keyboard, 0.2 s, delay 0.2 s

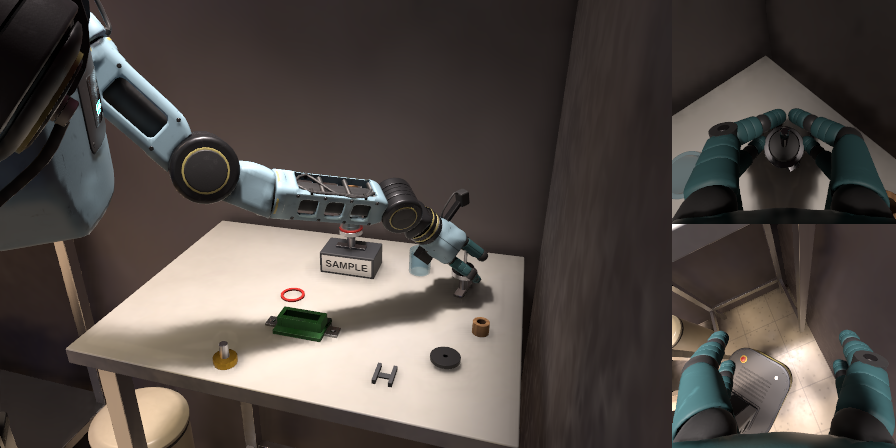R -3 583 380, 31 78 54, 76 14 -64, 112, tips 19 -66 131, 19 66 131, -19 66 131, -19 -66 131. L 233 485 874, 66 67 34, 46 0 -89, 1, tips 19 12 127, 19 -6 125, -19 -27 131, -19 28 131. Base. Camera 1401, -1 42 91, 100 2 0

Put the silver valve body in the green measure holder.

L> a28 r10 s12 e7 j1
